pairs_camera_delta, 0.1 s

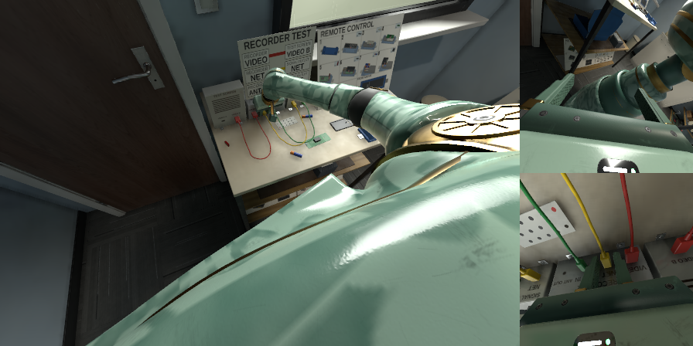R 19 -271 766, -15 8 99, -93 32 -17, 26. L -264 424 470, 58 -44 69, 81 18 -56, 110. Base. Camera 1388, 0 -48 -88

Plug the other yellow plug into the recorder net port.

R: position x=+3 y=-1 z=-17 rotation rx=-0.1 ry=-0.1 rz=-0.1 | L: position x=+0 y=+0 z=+0
